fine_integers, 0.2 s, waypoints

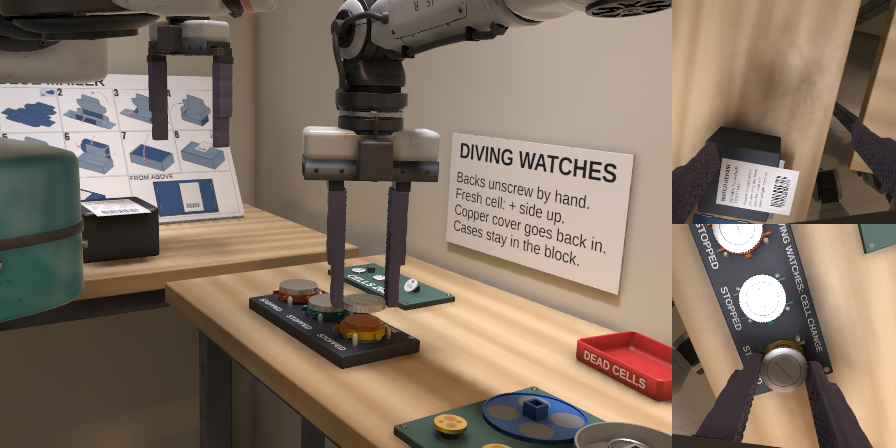R 381 -207 61, 0 0 -100, 70 -72 0, 44. L 526 234 180, 0 0 -100, 0 -100 0, 128. Base. Camera -191 -619 277, 77 61 -20, 62 -78 3
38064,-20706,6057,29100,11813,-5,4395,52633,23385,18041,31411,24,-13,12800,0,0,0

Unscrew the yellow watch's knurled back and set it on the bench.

39590,-21238,6457,30099,8970,-6,3396,52632,23390,18042,31410,25,-12,12800,-20,4,-3
